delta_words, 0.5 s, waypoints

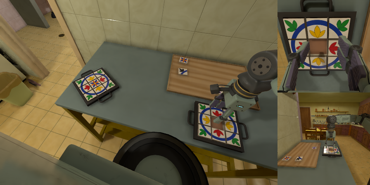R 312 436 210, 0 100 -1, 30 1 96, 58. Base. Head 20 55. Camera 511, 0 82 57, 100 0 0

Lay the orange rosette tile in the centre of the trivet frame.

R left 19 up 2 away 206 cw 2 B500500500
